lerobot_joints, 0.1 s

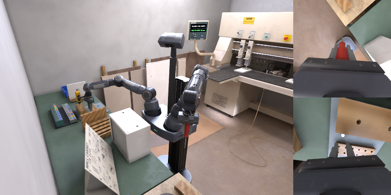R joints 58 60 58 45 -66 84 -36, 505 -603 80, 0 0 -100, 26 -97 0, 24. L joints 20 -11 -13 97 -19 82 13, 262 459 323, 0 0 -100, 71 -71 0, 27. Torso joints 576. Base. Camera 921 1025 946, -51 -75 -43, -83 56 -1
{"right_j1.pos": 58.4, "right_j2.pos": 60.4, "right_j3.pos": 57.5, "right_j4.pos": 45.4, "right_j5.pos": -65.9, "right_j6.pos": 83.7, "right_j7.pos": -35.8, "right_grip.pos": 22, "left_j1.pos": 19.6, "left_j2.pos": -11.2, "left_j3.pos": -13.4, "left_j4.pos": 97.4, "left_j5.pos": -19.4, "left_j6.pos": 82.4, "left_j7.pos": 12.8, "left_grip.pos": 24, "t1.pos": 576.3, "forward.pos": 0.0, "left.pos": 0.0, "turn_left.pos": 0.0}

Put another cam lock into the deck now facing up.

{"right_j1.pos": 55.1, "right_j2.pos": 63.1, "right_j3.pos": 56.2, "right_j4.pos": 40.0, "right_j5.pos": -66.5, "right_j6.pos": 83.8, "right_j7.pos": -37.2, "right_grip.pos": 22, "left_j1.pos": 19.6, "left_j2.pos": -11.3, "left_j3.pos": -13.4, "left_j4.pos": 97.5, "left_j5.pos": -19.4, "left_j6.pos": 82.5, "left_j7.pos": 12.8, "left_grip.pos": 0, "t1.pos": 576.3, "forward.pos": -0.1, "left.pos": 0.1, "turn_left.pos": 0.0}
